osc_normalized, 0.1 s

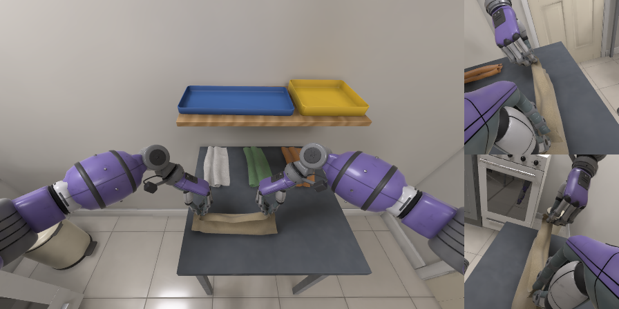R 405 -116 112, -30 0 -96, 16 99 -5, 0, tips 15 44 122, 21 56 125, 5 54 124, -13 51 122. L 407 103 105, -30 0 -95, -18 98 5, 0, tips 16 -44 122, 20 -57 125, 4 -53 124, -13 -51 122. Base. Head 0 45. Camera 131 0 632, 71 0 -70, 0 -100 0

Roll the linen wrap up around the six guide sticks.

[0.038, 0.001, -0.025, -0.013, 0.003, -0.016, 0.99, 0.000, 0.000, 0.000, 0.000, 0.000, 0.000, 0.000, 0.000, 0.000, 0.000, 0.000, 0.000, 0.039, 0.003, -0.026, -0.001, 0.015, 0.024, 1.00, 0.000, 0.000, 0.000, 0.000, 0.000, 0.000, 0.000, 0.000, 0.000, 0.000, 0.000, 0.000, 0.000, 0.000, 0.000, 0.000, 0.000]
